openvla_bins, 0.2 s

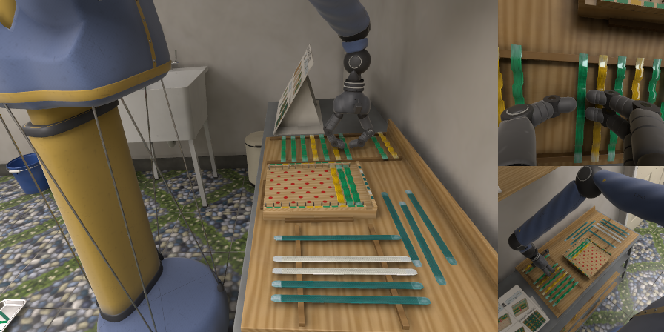R 314 -62 1082, -1 93 37, -99 -5 10, 14, tips 0 -19 159, 15 17 160, -15 18 161. Base. Camera 499, -9 -88 -46

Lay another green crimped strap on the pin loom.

128 131 130 128 128 128 24 128 128 128 128 128 128 128 128 128 128 128 128
